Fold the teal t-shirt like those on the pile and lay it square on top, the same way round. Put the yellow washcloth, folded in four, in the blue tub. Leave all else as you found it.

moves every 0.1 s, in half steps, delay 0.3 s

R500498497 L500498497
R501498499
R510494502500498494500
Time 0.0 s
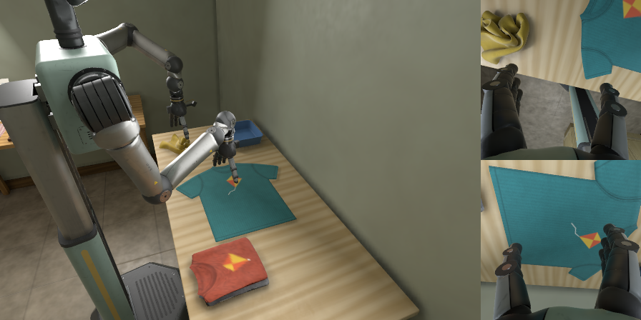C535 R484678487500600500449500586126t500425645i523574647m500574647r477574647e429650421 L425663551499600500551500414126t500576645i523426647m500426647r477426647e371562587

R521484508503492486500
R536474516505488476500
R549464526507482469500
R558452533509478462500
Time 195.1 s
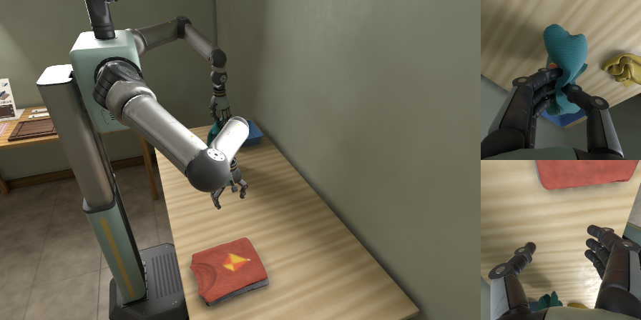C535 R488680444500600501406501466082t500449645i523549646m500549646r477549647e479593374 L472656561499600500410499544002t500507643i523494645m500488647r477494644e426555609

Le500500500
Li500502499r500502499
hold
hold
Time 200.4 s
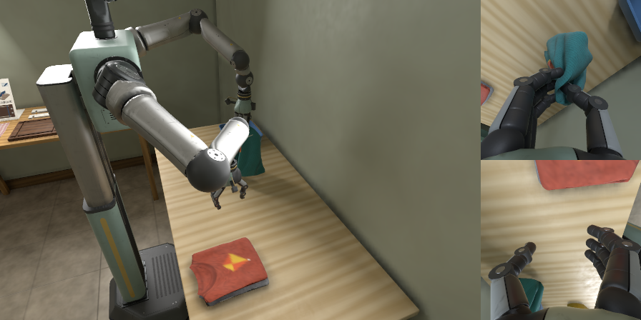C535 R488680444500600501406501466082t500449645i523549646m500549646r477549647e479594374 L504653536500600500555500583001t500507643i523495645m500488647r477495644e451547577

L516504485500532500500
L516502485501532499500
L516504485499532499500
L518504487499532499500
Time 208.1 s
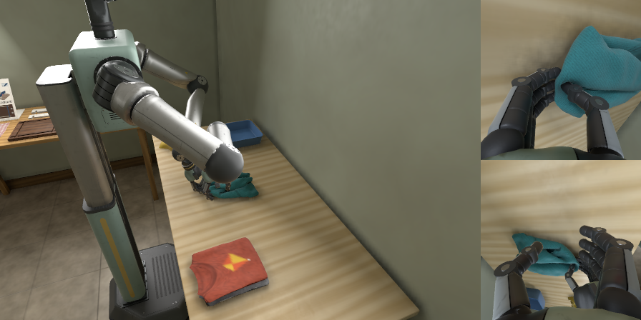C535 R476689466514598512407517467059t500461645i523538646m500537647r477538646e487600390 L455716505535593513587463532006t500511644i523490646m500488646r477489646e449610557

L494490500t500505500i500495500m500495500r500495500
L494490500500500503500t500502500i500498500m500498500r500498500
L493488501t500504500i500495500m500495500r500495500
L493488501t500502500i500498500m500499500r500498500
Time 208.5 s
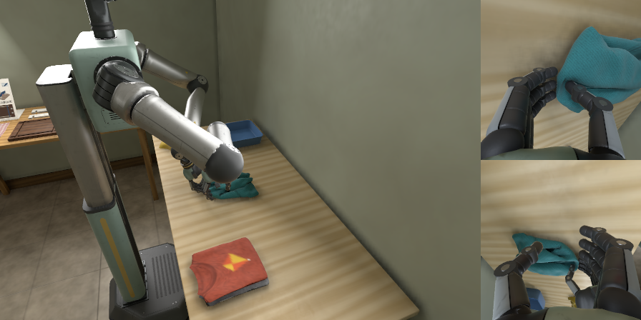C535 R476689466514598512407517467059t500461645i523538646m500537647r477538646e487600390 L454714504534593512588464532014t500517645i523485647m500485646r477485646e449610558

L496488501t500505500i500495500m500496500r500495500
L496488501499500501500t500507500i500493500m500493500r500493500
Lt500510500i500490500m500490500r500490500
Lt500511500i500490500m500489500r500490500
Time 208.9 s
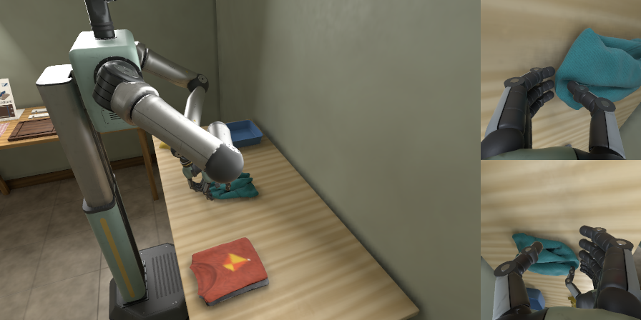C535 R476689466514598512407517467059t500461645i523538646m500537647r477538646e487600390 L453712505532594512588465532021t500520645i523481647m500481646r477481647e450609558

hold
Lr500496500
L497496500t500501500i500499500m500499500r500499500
L496482504499500501500t500502500i500498500m500498500r500498500
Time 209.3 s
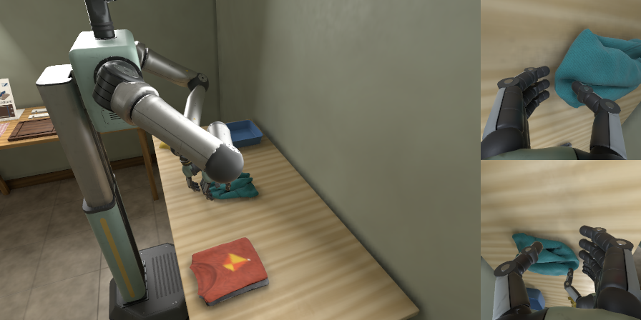C535 R476689466514598512407517467059t500461645i523538646m500537647r477538646e487600390 L453711505532594512588466532041t500530645i523471647m500471646r477471647e450608559

L495466510496500504500
L494452520495500507500t500504500i500496500m500497500r500496500
L489444526494500508500t500502500i500499500m500499500r500499500
L489446532491500508500t500504500i500497500m500497500r500497500
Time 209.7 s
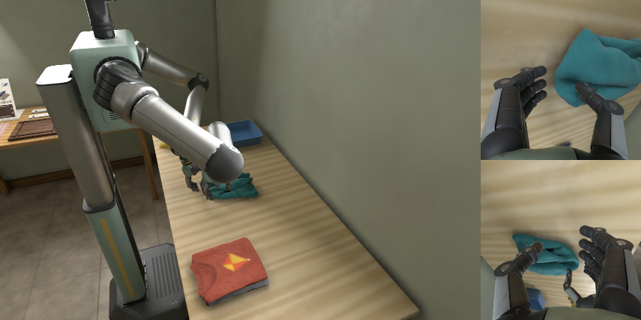C535 R476689466514598512407517467059t500461645i523538646m500537647r477538646e487600390 L453708505531594511589467533047t500533645i523468647m500468646r477468647e450606561

L491454538491500508500t500502500i500499500m500498500r500498500e490454569
L495460548493500507500t500503500i500497500m500497500r500497500
L498464554495502507500t500501500i500498500
L501472557495502507500t500502500i500497500m500498500r500498500
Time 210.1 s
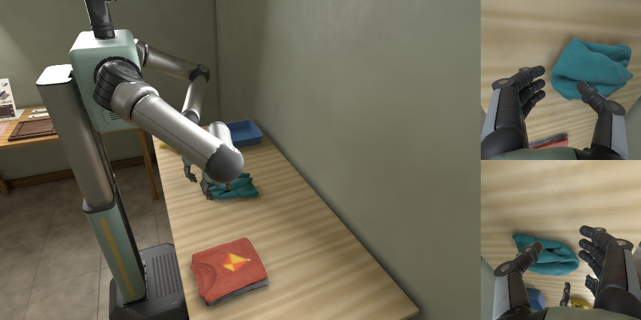C535 R476689466514598512407517467059t500461645i523538646m500537647r477538646e487600390 L451698511525597506590474534052t500536645i523466647m500466646r477466647e450598574

L503480557494500505500
L504486548496500504500
L501492537497500503500
R497500500 L501496518
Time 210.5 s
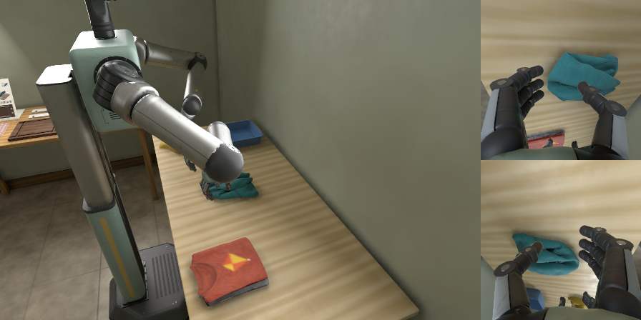C535 R476689466514598512407517467059t500461645i523538646m500537647r477538646e487600390 L451691522521598501592480534056t500538645i523463647m500463646r477464647e442589590

L498498504
hold
hold
R494500511500494500500 L500502497501506499500i500501500
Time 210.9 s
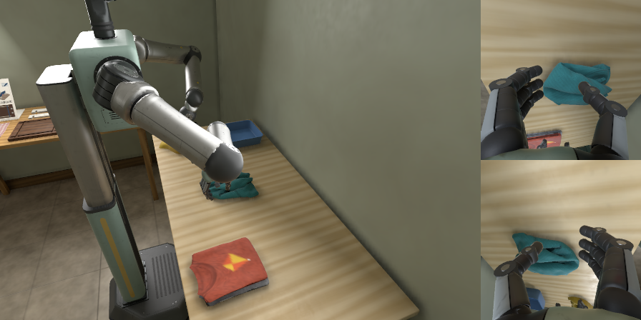C535 R476690467514598512407517467059t500461645i523538646m500537647r477538646e487600390 L452689528519598499592483535057t500538645i523463647m500463646r477463647e438587596

R488504525500488497500t500504500i500498500m500498500r500498500 L502508496503512500500t500498500i500502500m500502500r500502500
R483512538499480496500t500501500i500499500r500499500 L505514493503518500500i500501500m500501500r500501500
R481516545497476497500t500504500i500495500m500495500r500495500 L507518490503524497500t500494500i500503500m500503500r500503500
R481520547497472497500i500498500m500498500r500498500 L509522489503528497500t500497500i500503500
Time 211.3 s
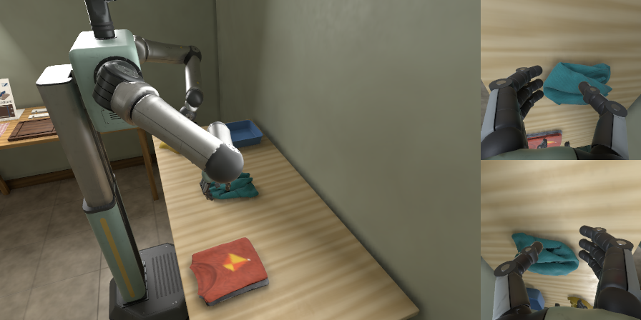C535 R475690468513598513408517464059t500461645i523538646m500537647r477538646e488601392 L452690528519598500593482532057t500538645i523463647m500463646r477463647e439588595

R483522543499472496500t500507500i500497500m500497500r500497500 L507522490504528499500i500501500m500501500r500501500
R484524539499472496500t500502500i500498500m500498500r500498500 L507524490504528499500t500494499i500504500m500504500r500504500
R487526533499472496500t500504500i500495500m500495500r500495500 L507526490503528497500t500497500i500503500m500503500r500503500e505506490
R492528529499472496500t500504500i500495500m500495500r500495500 L506530492503528497500t500496500i500505500m500505500r500505500
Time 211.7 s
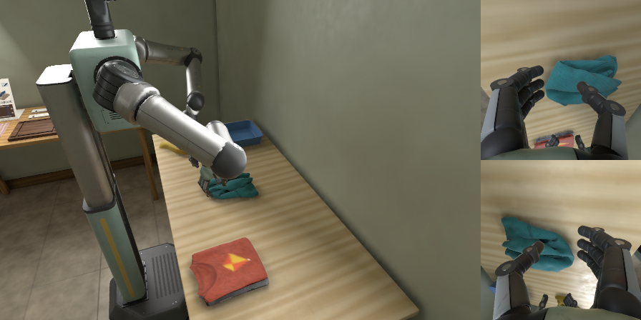C535 R472694478514598514417519447052t500464645i523535647m500534647r477535647e490606402 L454694526520598498597481514051t500535645i523465647m500465646r477466647e440590593

R493528528500474497500t500505500i500495500m500495500r500495500 L507530493504526499500i500502500m500501500r500501500
R496530523500474497500t500505500i500495500m500495500r500495500 L506530495503524500500t500494499i500504499m500503499r500503499
R498532515500478497500i500498500m500498500r500498500 L509530495501520499500t500498500i500503500m500502500r500503500
R499534514499486499500t500507498i500496499m500496499r500496499 L507534496501512499500i500502500m500501500r500501500
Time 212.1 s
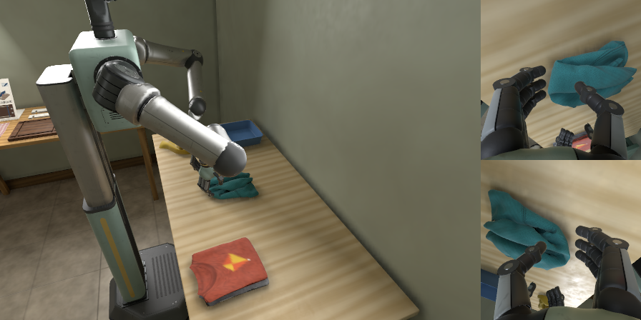C535 R470700485513598515430520431044t500468645i523530647m500530647r477530647e489610408 L456701524520598497598480493044t500531645i523469647m500469646r477469647e441592591

R501538513t500502500i500498500m500499500r500498500 L506538495t500495499i500503500m500503500r500503500
R501538510t500503500m500498500e495510510 L506538497t500500501i500502500m500502500r500502500
R501536507t500499500m500500501e495508507 L504534499t500498500m500501500r500501500
R503528506t500499500m500499500 L504526499t500502501m500501500r500501500
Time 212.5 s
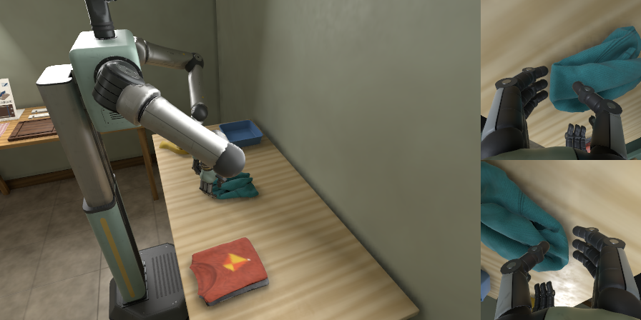C535 R470708489512598516441520422034t500474644i523526646m500526646r477526646e488613411 L458708523520598496596480480040t500529644i523472647m500471646r477471646e441596588

R501520501m500501500 L503520500
R500510500m500500499
L499502499
L499498499
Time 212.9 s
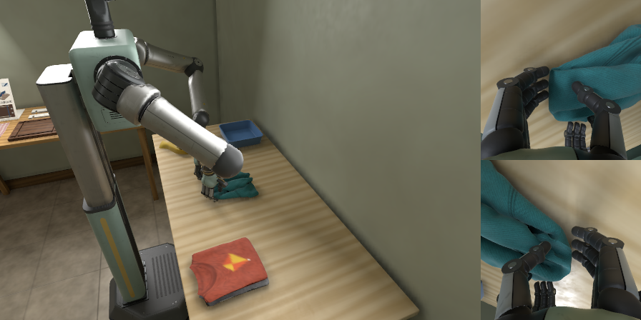C535 R471715490512598516441520422033t500474644i523525647m500525647r477525647e487615412 L460715523520598496596480481037t500527645i523474647m500472646r477473646e441599587

hold
hold
hold
hold
R499498499
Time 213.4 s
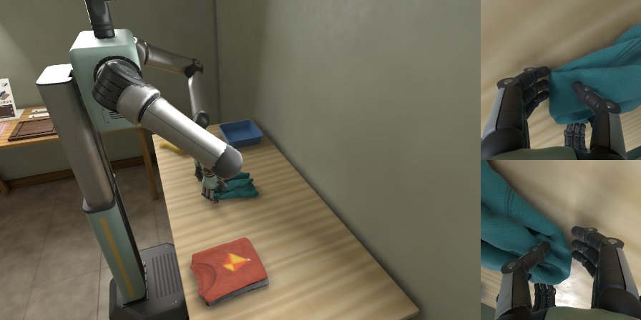C535 R471716490512598516440520422034t500474645i523525647m500525646r477525647e487615412 L460716522520598496596480481037t500528645i523474647m500473646r477473646e441600587

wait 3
R497502500 L497502500
R496506504 L499506499
R494510505 L500508500
R494510503 L500508500
R496508501 L499508501
R499504501 L497506500
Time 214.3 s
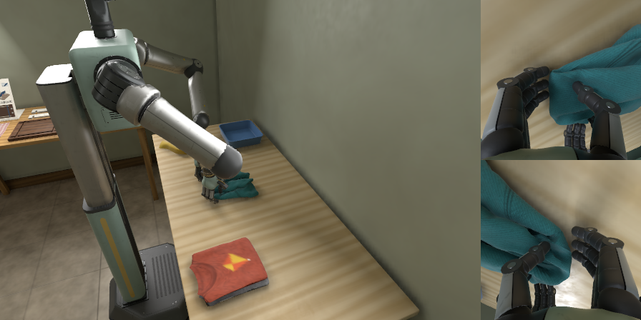C535 R471717491512598516440520422034t500474645i523525647m500525646r477525647e487616413 L460717522520598496596479481037t500528645i523474647m500473646r477473646e441600586

R499504501 L499504499
R499504501 L499504499
Lm500500501
R499504501t500499501m500500501 Lr500500501
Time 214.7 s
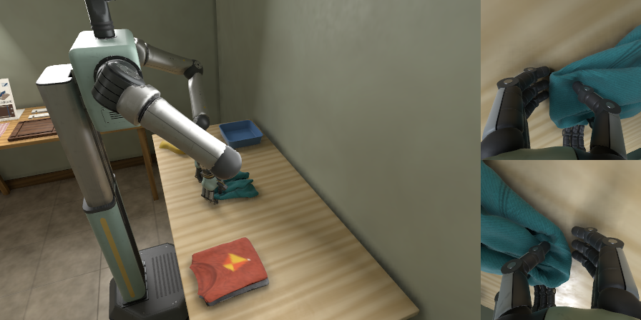C535 R470719491512598516440520422034t500474645i523525646m500525646r477525646e486616413 L460718522520598496596479481037t500528645i523474646m500473646r477473646e440601586

Li500499501m500500501
Rr500501501 Lr500499501
hold
Ri500501501m500501501
Rt500502500i500499501m500499501r500499501 Lt500498500i500501500m500502500r500502500
Rt500505499i500499500m500498500r500499500 Lt500496499i500502500
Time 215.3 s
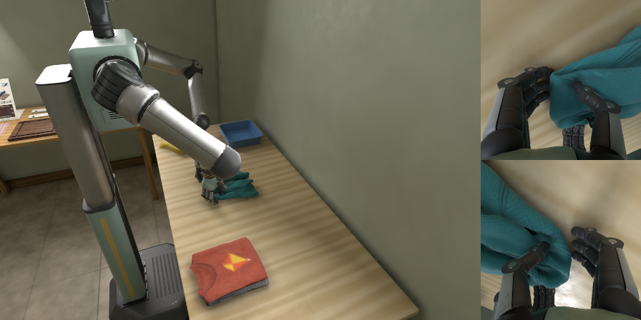C535 R470719491512598516441520422034t500473645i523525646m500525646r477524646e486616414 L460718522520598496596480481037t500528645i523474647m500474647r477474647e441601586

Rt500510497i500496499m500496499r500496499 Lt500491497i500505499m500504499r500505499
R500502503t500513496i500494498m500494498r500494498 L500502500t500486496i500507498m500506498r500507498
Rt500512497i500494499m500494499r500494499 Li500507499m500506499
Rt500509497i500495499m500495499r500495499 L497500500t500491498i500505499m500505499r500505499
R497500500t500505499i500496500m500496500r500496500 L496500498i500504500m500504500
R497502500t500501500 L496502498t500498500
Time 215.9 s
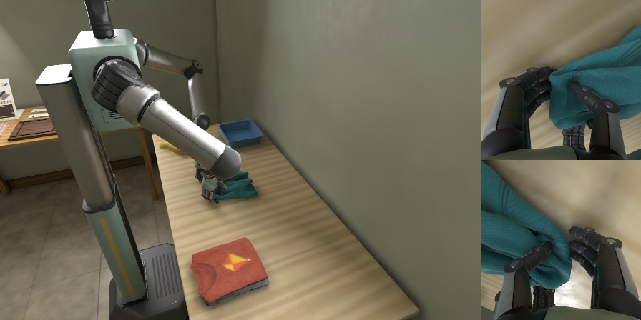C535 R470719491512598516440520422020t500482643i523520645m500520645r477520645e486616414 L460719522520598496596480481023t500520643i523480645m500478645r477480645e440601586

R499504499t500498502i500500501m500499501r500499501 Lt500501501i500501500r500501501
R499504499t500497502m500500501r500500501 L500502500t500502502i500499501m500500501r500500502
R500506500t500497502m500501501r500501501 L500502500t500503502r500499501
L500504500
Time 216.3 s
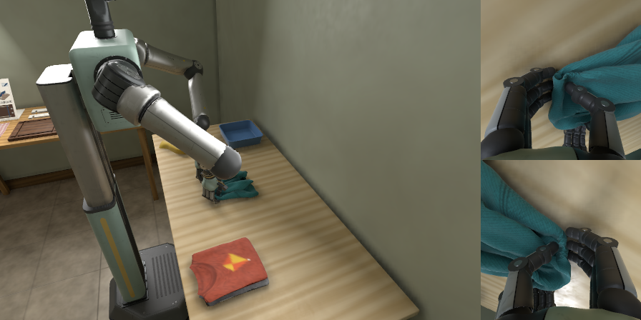C535 R470720491512598516440520422010t500488642i523516645m500516645r477516645e486617414 L460719522520598496596479481015t500515642i523484645m500482645r477483645e440601586

R500504500t500498501 L500504500
Rt500497501i500502501m500502501r500502501 Lt500503501m500499501
Rt500496501 Lt500502502m500500501r500500501
Rt500496502i500502502m500502502r500502502 Lt500499500i500500501
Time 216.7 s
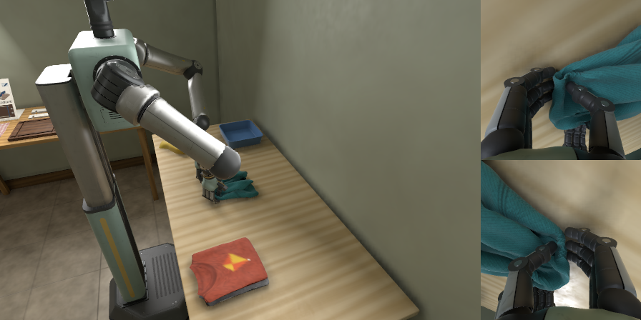C535 R470720491512598516441520422012t500485643i523515645m500515645r477515645e486617414 L460719522520598496596480481016t500517643i523483646m500483646r477483646e440601586

Ri500503502m500503502r500503502 Lt500494498i500503499m500502499r500502499
Rt500502500i500501501m500501501r500501501 L500502500t500490497i500505499m500504499r500504499
R500504500t500507498i500499500m500499500r500499500 Lt500493498i500504499
Lt500496499i500502500m500502500r500502500
R499502499t500504499 L497504500t500499500
R499502499t500501500 Lt500500501i500499501r500499501
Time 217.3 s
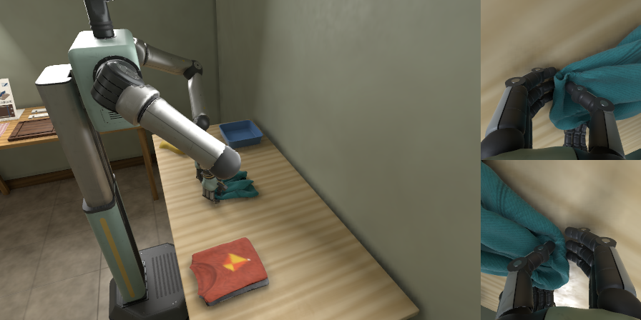C535 R470719491512598516441520422014t500483645i523515646m500515646r477515646e486617414 L460719522520598496596479481011t500513643i523486645m500485645r477486645e440601586

Rt500499501i500501501 Lt500501501m500500501
R500504500m500501501r500501501 Lt500502501i500499501r500499501
Rt500499501
hold
Rt500501499i500500501m500499500r500499500 Lt500499500
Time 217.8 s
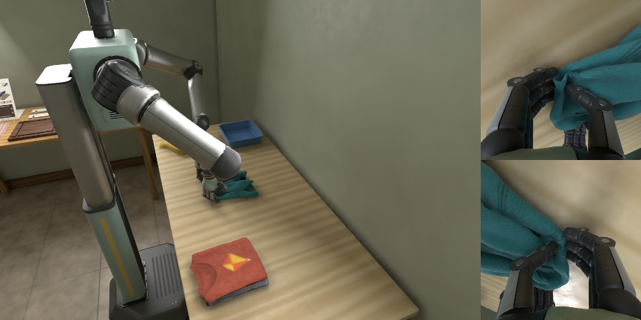C535 R470719491512598516441520422010t500486644i523514646m500514646r477514646e486617414 L460719522520598496596479481011t500514643i523486646m500485646r477486646e440601586

Lt500497500i500501500m500501500r500501500
Rt500503499i500499500 Lt500495498i500502499m500502499r500502499
R500502500t500507497i500497499m500497499r500497499 Lt500491497i500505499m500505499r500504499
Rt500510496i500496499m500495499r500495499 Lt500490496i500505498r500505498
Ri500496499 Lt500491497m500505499r500504499
R497502500i500497499m500496499 Lt500492497m500505498r500503499
Rt500505498m500496499r500498499
R497504500t500504499r500499500 Li500502500
